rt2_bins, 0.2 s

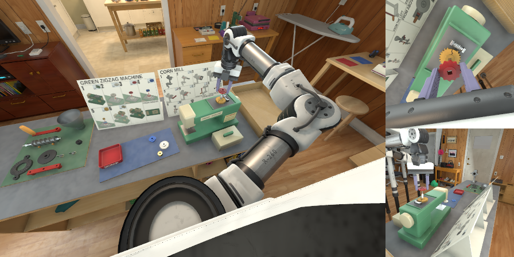R 717 -321 273, 0 1 -100, -62 -79 -1, 41. Base. Camera 241 -21 672, 57 -17 -80, -29 -96 0

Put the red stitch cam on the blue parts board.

0 125 148 141 128 128 128 183 128 128 128
